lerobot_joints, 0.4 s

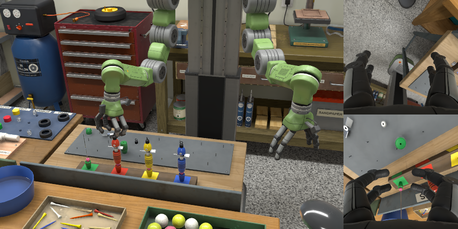R joints 13 2 27 88 126 136 54, 517 -308 115, 16 -8 -98, 48 88 0, 43, tips 18 -29 130, 18 29 131, -18 29 131, -18 -29 131. L joints 20 5 63 40 127 138 -130, 537 366 162, 0 0 -100, 53 -85 -1, 126, tips 18 74 147, 18 -74 147, -18 -74 147, -18 74 147. Torso joints 825. Base. Camera 1589 222 871, -84 -22 -50, -24 97 -2
{"right_j1.pos": 12.8, "right_j2.pos": 1.7, "right_j3.pos": 27.2, "right_j4.pos": 88.3, "right_j5.pos": 125.8, "right_j6.pos": 136.4, "right_j7.pos": 53.6, "right_grip.pos": 34, "right_thumb_x.pos": 18.2, "right_thumb_y.pos": -29.2, "right_thumb_z.pos": 130.5, "right_index_x.pos": 18.4, "right_index_y.pos": 29.5, "right_index_z.pos": 130.8, "right_middle_x.pos": -18.4, "right_middle_y.pos": 29.2, "right_middle_z.pos": 130.8, "right_ring_x.pos": -18.4, "right_ring_y.pos": -28.9, "right_ring_z.pos": 130.8, "left_j1.pos": 20.1, "left_j2.pos": 4.9, "left_j3.pos": 62.8, "left_j4.pos": 40.0, "left_j5.pos": 127.4, "left_j6.pos": 137.7, "left_j7.pos": -130.3, "left_grip.pos": 100, "left_thumb_x.pos": 18.4, "left_thumb_y.pos": 74.0, "left_thumb_z.pos": 146.6, "left_index_x.pos": 18.4, "left_index_y.pos": -74.1, "left_index_z.pos": 146.5, "left_middle_x.pos": -18.4, "left_middle_y.pos": -74.1, "left_middle_z.pos": 146.5, "left_ring_x.pos": -18.4, "left_ring_y.pos": 74.1, "left_ring_z.pos": 146.5, "t1.pos": 825.0, "forward.pos": 0.0, "left.pos": 0.0, "turn_left.pos": 0.0}

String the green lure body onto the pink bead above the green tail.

{"right_j1.pos": 12.7, "right_j2.pos": 1.9, "right_j3.pos": 23.6, "right_j4.pos": 83.0, "right_j5.pos": 127.5, "right_j6.pos": 137.8, "right_j7.pos": 53.7, "right_grip.pos": 34, "right_thumb_x.pos": 18.1, "right_thumb_y.pos": -29.4, "right_thumb_z.pos": 130.8, "right_index_x.pos": 18.4, "right_index_y.pos": 29.6, "right_index_z.pos": 130.7, "right_middle_x.pos": -18.4, "right_middle_y.pos": 29.5, "right_middle_z.pos": 131.0, "right_ring_x.pos": -18.4, "right_ring_y.pos": -29.1, "right_ring_z.pos": 130.8, "left_j1.pos": 20.1, "left_j2.pos": 4.9, "left_j3.pos": 62.8, "left_j4.pos": 40.1, "left_j5.pos": 127.4, "left_j6.pos": 137.7, "left_j7.pos": -130.3, "left_grip.pos": 100, "left_thumb_x.pos": 18.4, "left_thumb_y.pos": 74.0, "left_thumb_z.pos": 146.6, "left_index_x.pos": 18.4, "left_index_y.pos": -74.1, "left_index_z.pos": 146.5, "left_middle_x.pos": -18.4, "left_middle_y.pos": -74.1, "left_middle_z.pos": 146.5, "left_ring_x.pos": -18.4, "left_ring_y.pos": 74.1, "left_ring_z.pos": 146.5, "t1.pos": 825.0, "forward.pos": 0.0, "left.pos": -0.1, "turn_left.pos": 0.0}
